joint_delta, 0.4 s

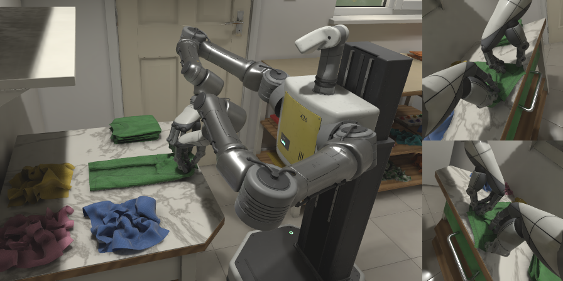R joints 90 74 -72 136 -111 60 -119, 463 -111 835, 9 6 -99, 85 52 11, 30, tips 15 28 134, 25 74 135, 6 74 135, -11 74 131. L joints 85 47 -61 123 -113 75 -122, 473 -19 833, 3 -3 -100, -78 63 -4, 0, tips 19 -50 132, 28 -61 135, 6 -58 134, -11 -55 131. Torso joints 477. Base. Camera 742 901 1457, -30 -82 -49, -95 31 5

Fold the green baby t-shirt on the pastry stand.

R490495497504482500509501t500500500i500500500m500500500r500500500 Lt502477488i494518492m500506497r500500500 B500500500
